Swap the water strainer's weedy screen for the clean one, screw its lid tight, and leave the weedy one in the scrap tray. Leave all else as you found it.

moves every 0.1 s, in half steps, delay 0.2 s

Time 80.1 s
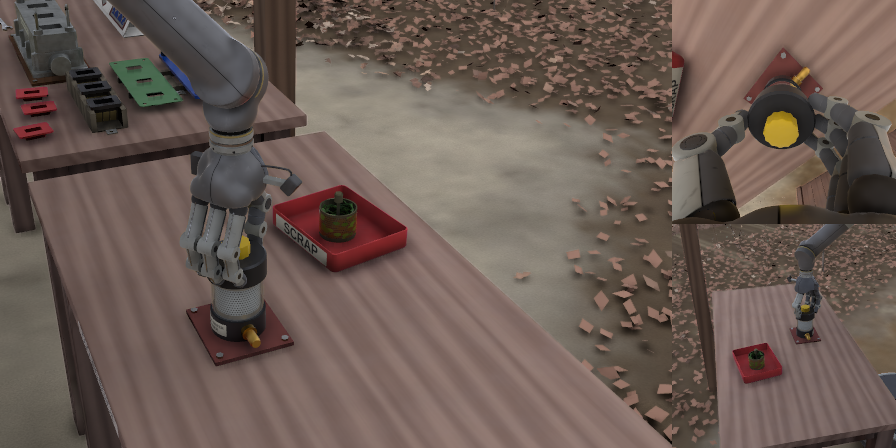C531 R469673518500600500448500414083t500443676i530539678m500549678r470540678e393541519

R498504504500604500500
R498504504500602500500
R500504504500598500500
R500504502500582500500
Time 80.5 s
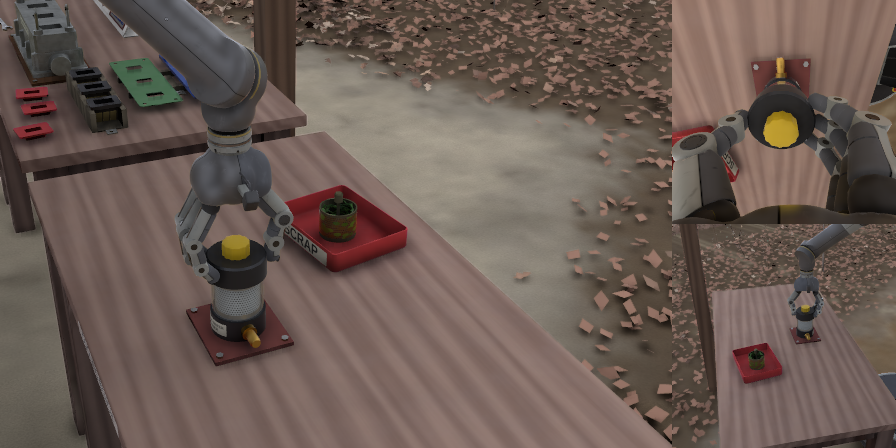C531 R469673518500600500403500476083t500443676i530539678m500549678r470540678e389547528

R500504502500560500500e483544539
R500504502500532500500
hold
R500504500500502500500
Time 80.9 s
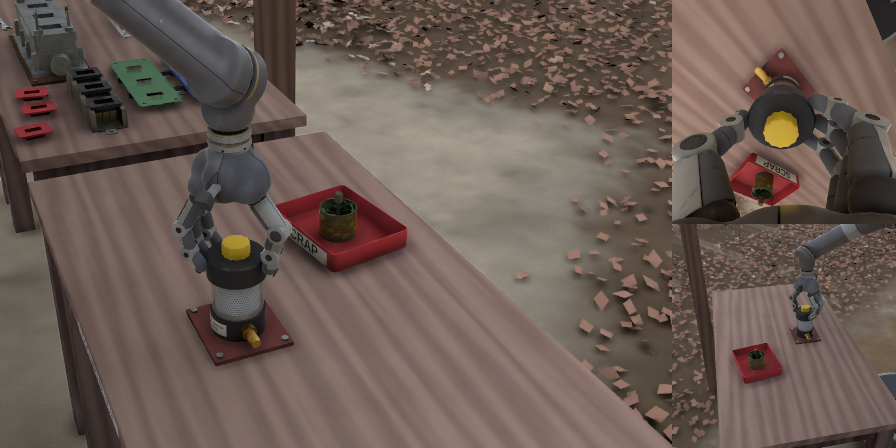C531 R469673518500600500407500537083t500443676i530539678m500549678r470540678e385555537

hold
hold
R500504500500498500500t500525497i500490498m500482497r500486497e498510506
Rt500509500i500497500m500494500r500495500e495514510
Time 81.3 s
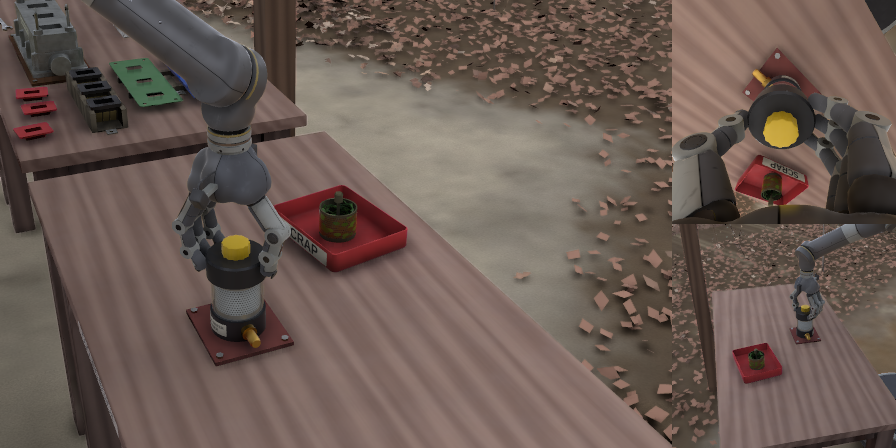C531 R469673519500600500409500541083t500443676i530539678m500549678r470540678e384557538

R500504502500498500500t500499500i500501500m500501500r500501500
Rt500498500i500502500m500502500r500502500
R500504500t500497500i500503500m500503500r500503500
Rt500497500i500504500m500504500r500504500
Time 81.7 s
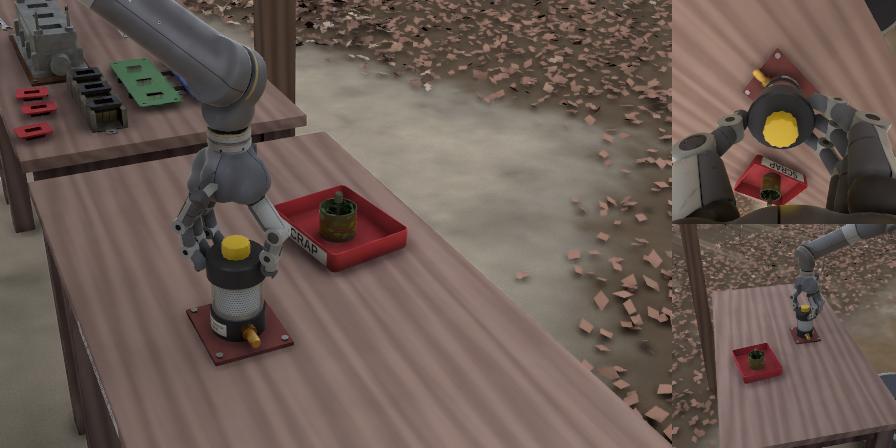C531 R469673519500600500408500540085t500441676i530540678m500550678r470541678e384558539

R500502500500494500500t500491500i500520500m500509500r500520500e498508506
R500500500500486500500i500518500r500518500e498508506
R500500500500466500500t500497500i500512500m500505500r500512500
R500500500500442500500t500503500
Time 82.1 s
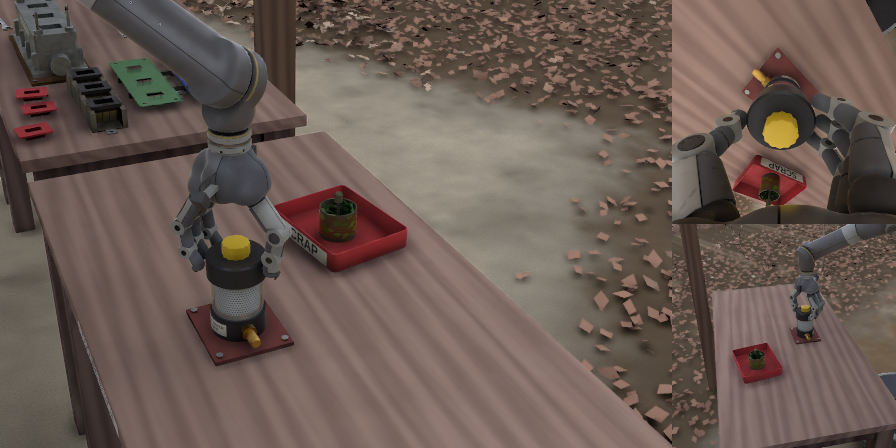C531 R469673519500600500408500538095t500437676i530547678m500555678r470548678e383559539

R500500498500418500500t500505500i500501500
R500498500500400500500e519452457
R500498500500396500500
R502498500500394500500
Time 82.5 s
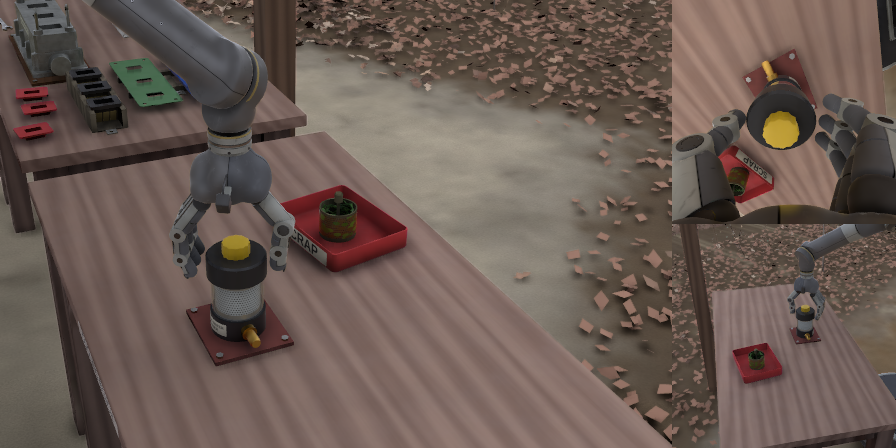C531 R469673519500600500400500496101t500436676i530559678m500560678r470560678e385555536

R502498500500394500500
R500498500500396500500
R500500500500396500500
R500500500502394500500
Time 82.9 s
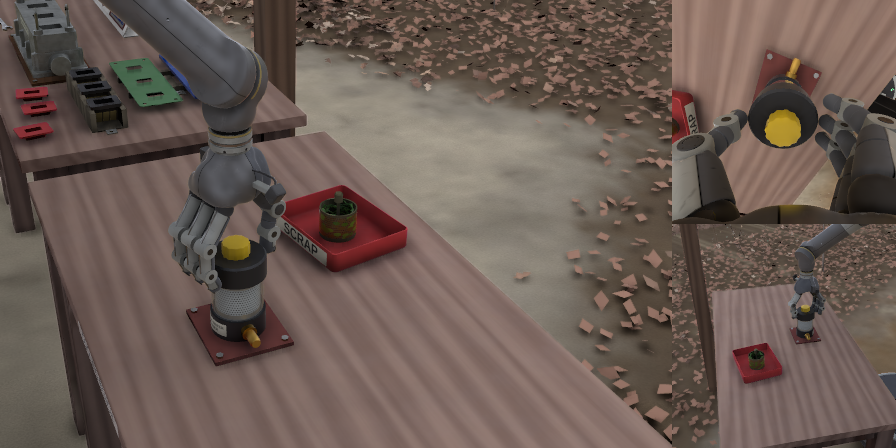C531 R469673519500600500435500424099t500437676i530559678m500560678r470560678e390546526

R500498500502394500500
R500498498500396500500
R500500500500396500500
R500500500500396500500
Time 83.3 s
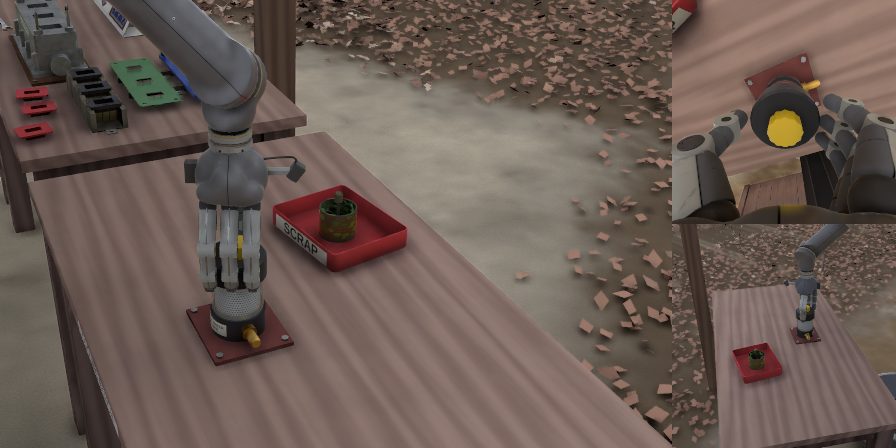C531 R469673519500600500511500401099t500437676i530560678m500560678r470560678e394540516

R500500498500396500500
R500498500500394500500
R500498500500394502500
R500500500500396502500
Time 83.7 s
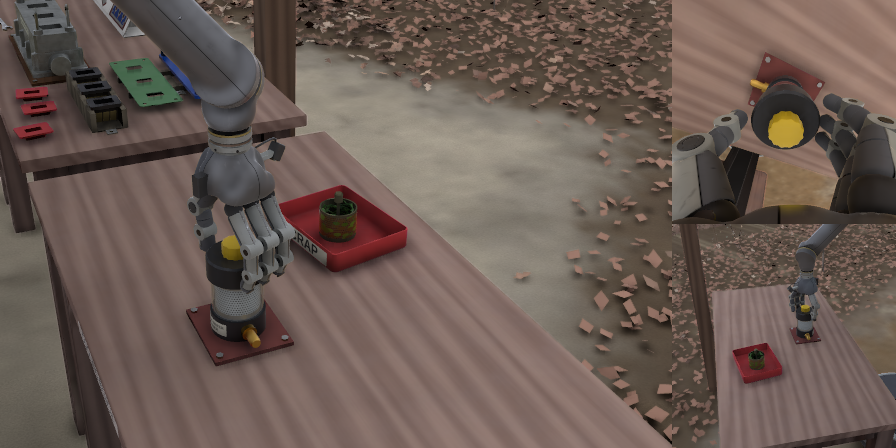C531 R469673518500600500580500440099t500437676i530560678m500560678r470560678e398536507

R500500498500396500500
R500498498500394500500
R500498500500396500500
R500500500500396500500
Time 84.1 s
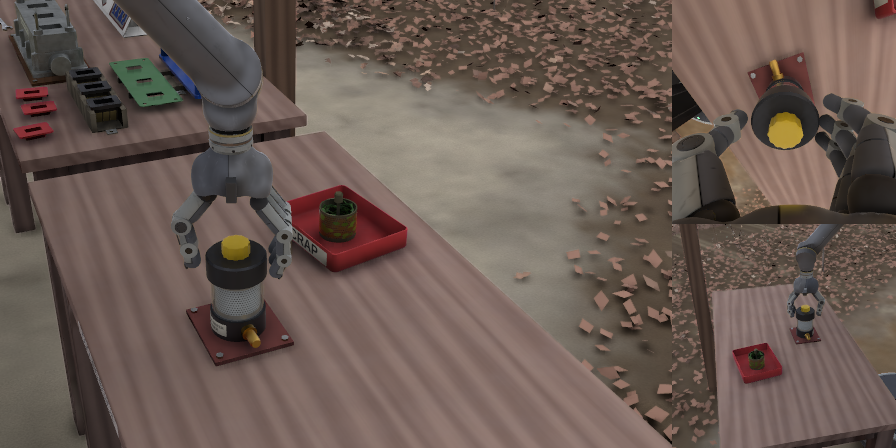C531 R469673518500600500598500518099t500437676i530560678m500560678r470560678e401535498

R500500500500396502500
R500500500500396502500
R500500500502394500500
R500500498502394500500
